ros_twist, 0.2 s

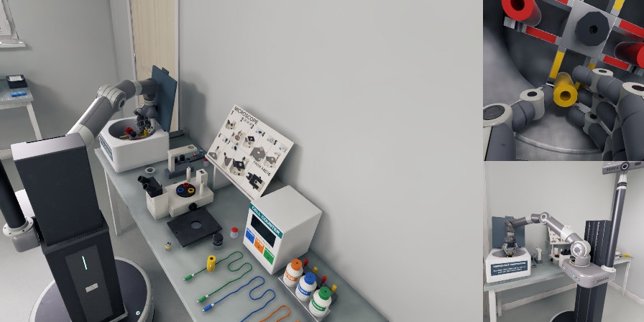R 501 -538 934, 2 11 -99, 95 30 5, 27, tips 0 -24 176, 30 19 177, 0 26 179, -30 19 177. Base. Camera -1056 34 1844, 62 -55 -56, -60 -79 12

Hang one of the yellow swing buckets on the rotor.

twist: {linear: {x: 0.000, y: 0.000, z: 0.000}, angular: {x: 0.00, y: 0.00, z: 0.00}}
gripper: {position: 0.027}
thumb: {thumb_x: 0.000, thumb_y: -0.013, thumb_z: 0.000}
index: {index_x: 0.000, index_y: 0.004, index_z: 0.000}
middle: {middle_x: 0.000, middle_y: 0.025, middle_z: 0.005}
ring: {ring_x: 0.000, ring_y: 0.006, ring_z: 0.000}
cmd_vel: {linear: {x: 0.000, y: 0.000}, angular: {z: 0.00}}
